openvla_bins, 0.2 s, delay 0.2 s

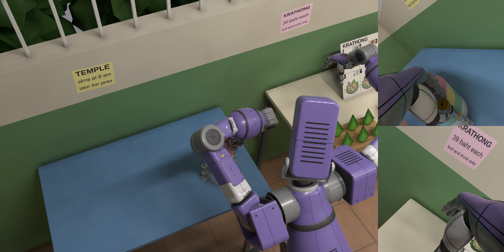R 651 -233 1702, 2 62 79, -40 -71 57, 96, tips 15 -12 123, 21 106 124, 4 106 125, -13 107 122. L 202 75 1612, 2 62 79, 99 7 -9, 19, tips 16 -30 124, 23 -64 125, 6 -63 125, -10 -40 63. Base. Camera 1502, -2 -62 -79

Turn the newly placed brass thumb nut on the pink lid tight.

128 128 128 128 128 128 255 128 128 128 128 128 128 128 128 128 128 128 128 128 128 128 130 179 191 11 128 128 128 128 128 128 128 128 128 128 128 127 128 128 128
